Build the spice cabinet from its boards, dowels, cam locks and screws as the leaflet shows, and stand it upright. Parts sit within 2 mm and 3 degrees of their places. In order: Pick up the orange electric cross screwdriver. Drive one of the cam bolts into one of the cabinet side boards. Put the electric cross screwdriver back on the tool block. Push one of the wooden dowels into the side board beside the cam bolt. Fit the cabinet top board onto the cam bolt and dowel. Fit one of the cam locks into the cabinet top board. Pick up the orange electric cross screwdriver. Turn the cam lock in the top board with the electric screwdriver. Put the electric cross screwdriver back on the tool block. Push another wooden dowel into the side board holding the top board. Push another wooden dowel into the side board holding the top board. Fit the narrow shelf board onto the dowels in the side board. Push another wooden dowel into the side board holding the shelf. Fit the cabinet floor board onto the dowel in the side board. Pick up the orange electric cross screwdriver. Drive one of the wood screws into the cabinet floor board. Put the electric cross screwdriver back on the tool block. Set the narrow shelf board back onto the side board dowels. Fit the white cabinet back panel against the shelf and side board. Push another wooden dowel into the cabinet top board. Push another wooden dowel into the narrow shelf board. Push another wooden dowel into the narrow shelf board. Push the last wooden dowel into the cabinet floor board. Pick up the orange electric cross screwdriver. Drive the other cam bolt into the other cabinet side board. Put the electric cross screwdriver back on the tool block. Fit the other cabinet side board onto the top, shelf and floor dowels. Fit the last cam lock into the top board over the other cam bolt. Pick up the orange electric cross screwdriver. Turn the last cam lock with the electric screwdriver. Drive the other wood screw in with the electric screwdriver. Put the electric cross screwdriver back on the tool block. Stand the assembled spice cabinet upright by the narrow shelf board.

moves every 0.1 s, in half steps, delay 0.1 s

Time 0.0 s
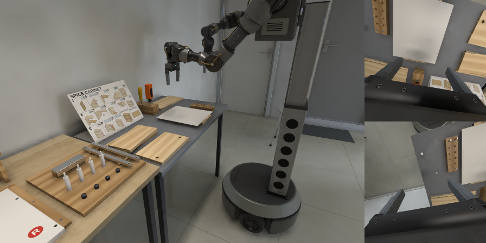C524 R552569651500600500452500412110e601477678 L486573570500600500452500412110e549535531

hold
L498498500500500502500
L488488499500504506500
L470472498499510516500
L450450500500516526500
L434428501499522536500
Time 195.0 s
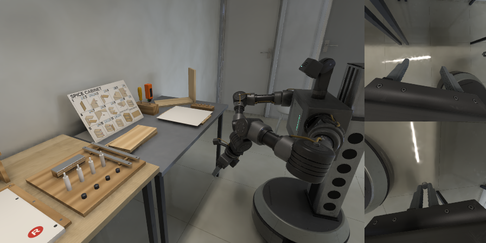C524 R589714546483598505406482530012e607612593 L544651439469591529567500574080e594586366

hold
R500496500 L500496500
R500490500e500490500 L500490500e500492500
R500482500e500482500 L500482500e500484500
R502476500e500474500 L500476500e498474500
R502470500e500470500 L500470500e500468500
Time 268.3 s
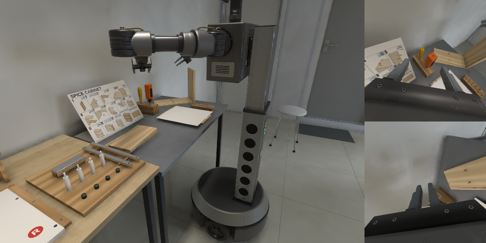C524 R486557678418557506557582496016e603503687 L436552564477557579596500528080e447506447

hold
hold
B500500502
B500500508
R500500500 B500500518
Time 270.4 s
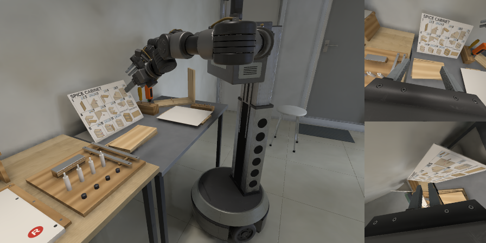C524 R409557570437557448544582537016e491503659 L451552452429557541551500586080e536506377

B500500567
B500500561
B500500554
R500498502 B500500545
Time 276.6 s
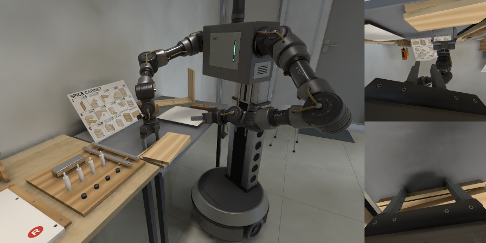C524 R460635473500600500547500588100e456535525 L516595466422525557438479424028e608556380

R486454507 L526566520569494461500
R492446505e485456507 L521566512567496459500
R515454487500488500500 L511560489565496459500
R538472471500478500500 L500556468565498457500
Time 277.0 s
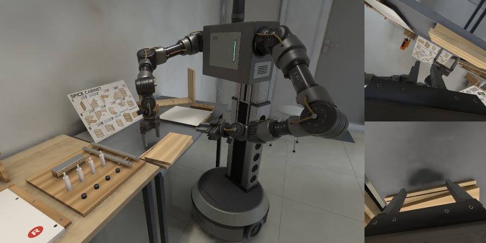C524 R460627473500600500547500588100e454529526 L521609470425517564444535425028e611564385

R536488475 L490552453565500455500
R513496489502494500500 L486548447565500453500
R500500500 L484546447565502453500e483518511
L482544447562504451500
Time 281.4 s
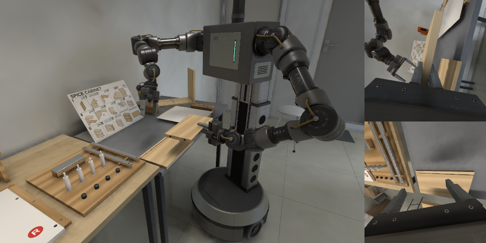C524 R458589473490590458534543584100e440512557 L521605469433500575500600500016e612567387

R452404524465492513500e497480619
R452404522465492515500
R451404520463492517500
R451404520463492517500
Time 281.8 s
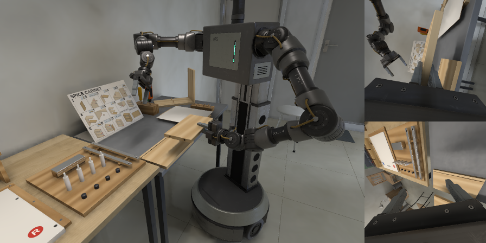C524 R449572477486578438525563574100e439508581 L521605469434500575500600500016e612567387

R454410522467494515500
R469442516479496510500
R490478505
hold
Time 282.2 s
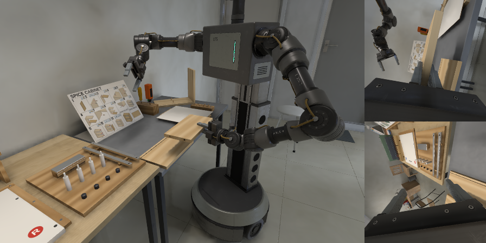C524 R438552482481558421513582556100e443509599 L521605469434501575500600499016e612567387

hold
hold
hold
hold
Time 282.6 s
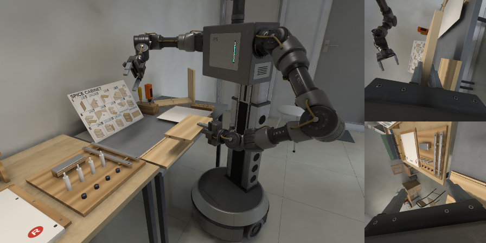C524 R439552481481557420513582556100e443509599 L521605469434500575500600500016e612567387

L500496502
R500502500
hold
R500500502
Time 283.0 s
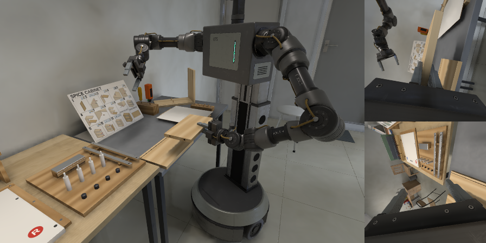C524 R439552481481557420513582556100e443509599 L521605469434500575500600500016e612567387

hold
B500500499
B501500494
B501500485
B502500476
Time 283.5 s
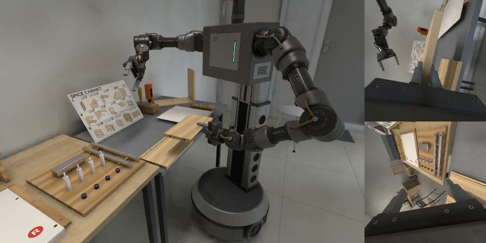C524 R438552482481557420513582556100e443510600 L521605469434500575500600500016e611567387

R500500504 B503500469
L498498502 B503500462
R500500502 B504500455
L500498502 B505500448
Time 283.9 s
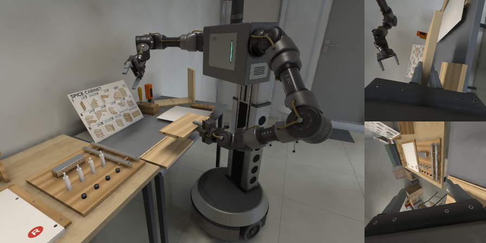C524 R434552494474557422518582555100e449510611 L515605474441500581500600500016e598567384

R500498502 B505500441
R498500504 B505500437
B506500431
L500498502 B507500427
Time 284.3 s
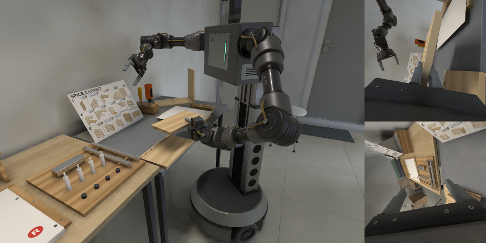C524 R429552519462558428527582551100e463509632 L505605486455500589500600500016e572567383

B507499422
B507499420
B507499417
L502498502502500502500 B507499415
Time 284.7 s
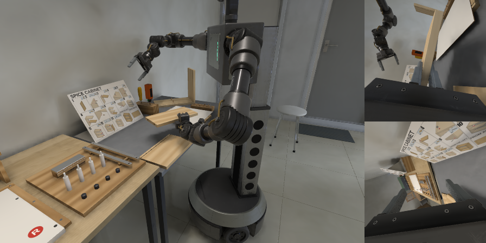C524 R428552553447558438537582544100e487510655 L495605503476500597500600500016e537567388

B507499414
B508499414
B508499415
B507499415
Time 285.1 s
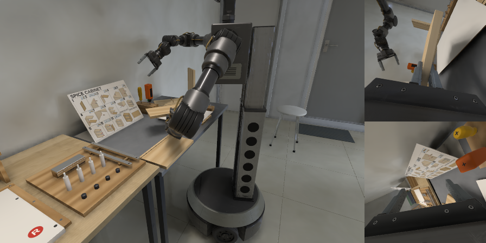C524 R437552589433557453547582533100e519510673 L489605525501500600500600500016e501568403

B507499418
B507499422
B507499424
L500498498 B506499428
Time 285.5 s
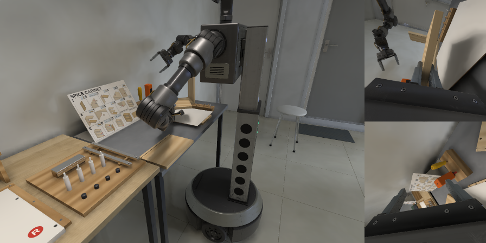C524 R453552622423557471554582521100e553510683 L488605546525500597500600500016e471568425

B506499433
B505499439
B505499444
B504499451
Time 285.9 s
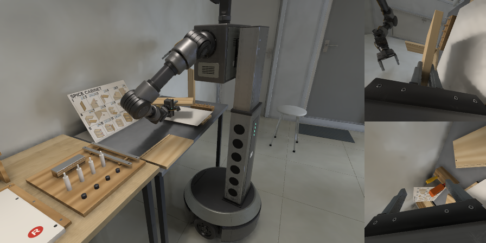C524 R472552645419557487557582509100e583510685 L492605564544500590500600500016e450567449

B503499457
R498500498 B503499465
B502499472
B502500479
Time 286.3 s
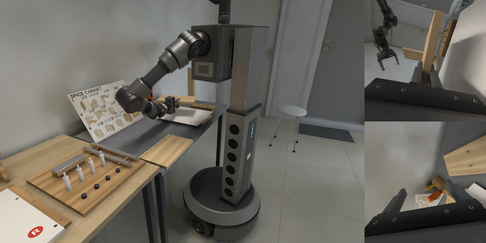C524 R487552657418557497557582502100e602510683 L496605574555500583500600500016e440568466

L498498498 B501500487
R498498498
hold
hold
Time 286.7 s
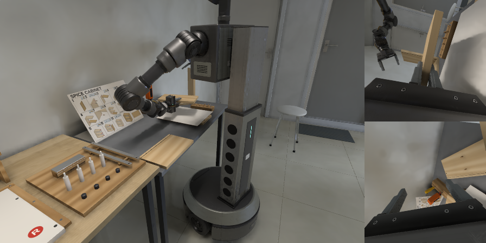C524 R492552661418557501557582500100e607510682 L497605578559500581500600500016e437567471

hold
R502500500
hold
hold
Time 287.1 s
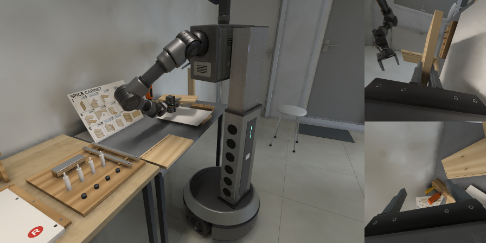C524 R492552661418557501557582500100e607510682 L497605578559500581500600500016e437567471

L498498506502498504500
L491494541508486521500
L482486578515476543500
L479482598516472555500
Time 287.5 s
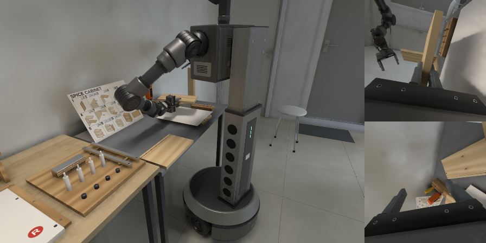C524 R492552660418557501557582500100e607510682 L496605581555502583494600502016e437568472

L476482602513470559500
L476482602511470561500e507524570
L475482598507474562500e508524578
L475482598503476562500e513524585
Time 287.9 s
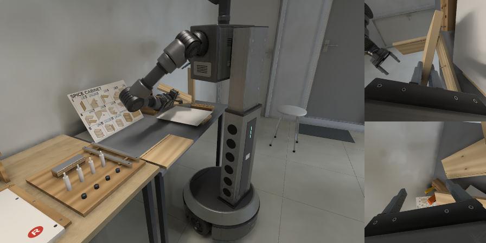C524 R492552661418557501557582500100e607509682 L491602601534513593454589504016e438573484

L473482598501476562500e521524591
L475480598497478564500
L475482596493478565500
L475480596491480563500
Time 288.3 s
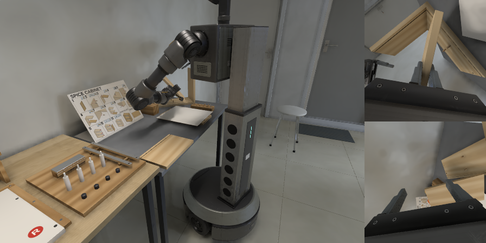C524 R492552661418557501557582500100e607509682 L486599622509524597420559493016e442578503

L475482596487482561500e535500616
L475480596483482561500e533486624
R498500498500500496460 L479484588480484558500e535478618
R489500489504496480460 L486500555487490537500
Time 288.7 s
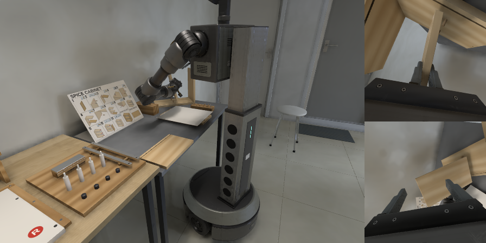C524 R492552661418557501557582500100e607510682 L481596641484532593404518477016e449578526

R478498480509490459460 L494516521497496516500
R470496474512488447460 L494516498
R470496472512488445460 L496504494
R476496476510488445468
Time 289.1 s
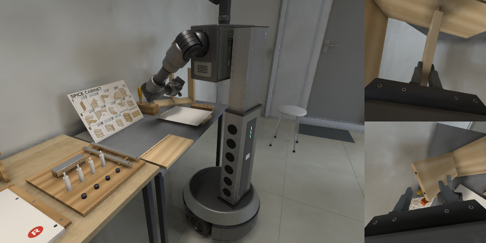C524 R488552658434575500575566507060e591498681 L479598649474534590404500472016e453577535

R480496479508486445500e369420442
R480494479506486445500e372416426
R478492476506486445500e372414405
R478492474504484446500e371422385
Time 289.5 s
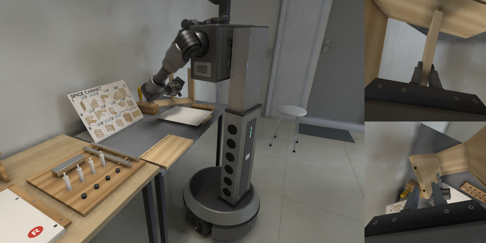C524 R483552654467594499593532518028e565482670 L480598649474534590404500473016e453577535

R478490476502486450500e376442375
R487490487502492470500e419468412
R496494496
hold
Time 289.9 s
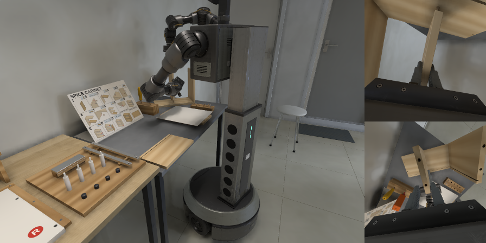C524 R479550649500600500596500527028e541470648 L479598648474534590404500473016e453577535

hold
hold
hold
R498500494 L496498498
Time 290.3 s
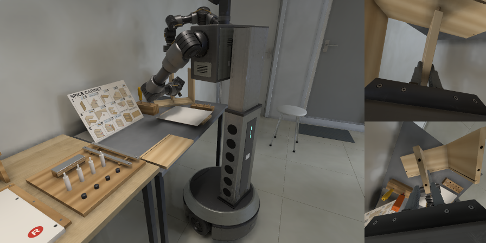C524 R479550650500600500596500527028e541470647 L480598649474534590404500473016e453577535

R498498496 L496496498
hold
hold
R500500498
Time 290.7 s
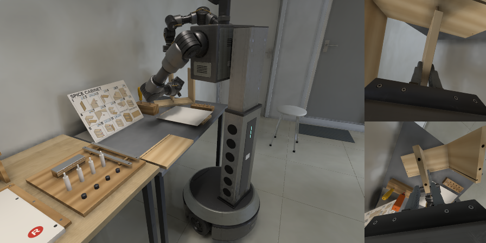C524 R479550649500600500596500527028e541470647 L479598648474534590404500473016e453577535

hold
L502500500
L504506500500500500500
L506512500
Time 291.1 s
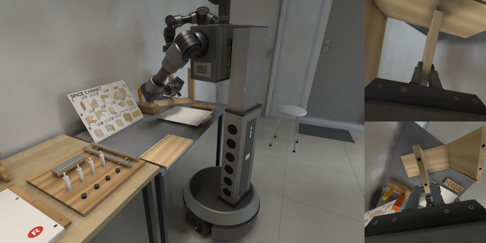C524 R478550649500600500596500527028e541470647 L479598648474534590404500473016e453577535

hold
hold
hold
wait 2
L502498502
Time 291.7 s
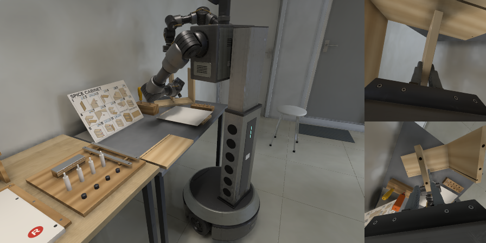C524 R479550649500600500596500527028e541470647 L479600649474535590404500473016e454578535

hold
hold
hold
L500496498
L500496496502500502500
